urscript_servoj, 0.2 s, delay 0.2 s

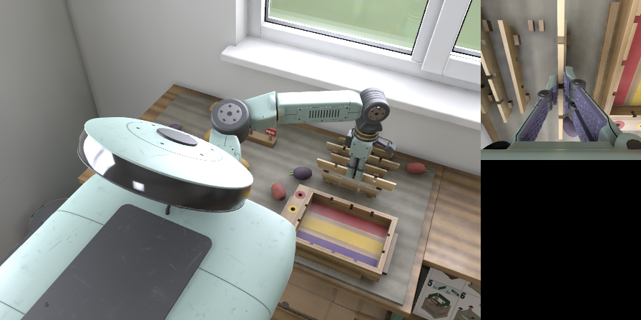R joints -26 112 88 88 69 92 27, 734 -192 79, 1 0 -100, -100 0 -1, 6. Torso joints 562. Base. Camera -219 -288 1014, 64 31 -70, 44 -90 0
servoj([-0.4508, 1.9521, 1.5354, 1.5396, 1.1985, 1.6139, 0.4633])
rq_move(241)
set_torso([0.562])
set_base([0.000, 0.000, 0.0000])

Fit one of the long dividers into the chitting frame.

servoj([-0.5233, 1.9576, 1.3993, 1.8381, 1.1535, 1.6261, 0.2072])
rq_move(254)
